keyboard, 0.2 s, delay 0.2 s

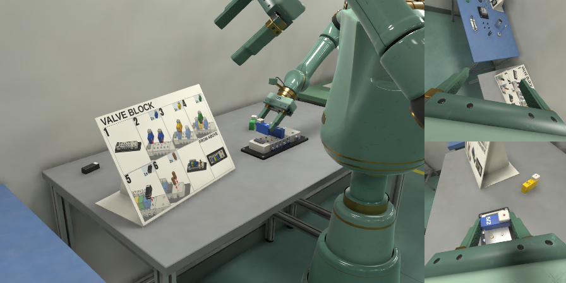R 189 530 1428, -59 64 -49, -65 -2 76, 57. L 31 114 727, -71 69 9, -22 -35 91, 110. Base. Camera 624, 0 38 92, 100 0 0

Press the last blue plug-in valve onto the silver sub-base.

R> x10
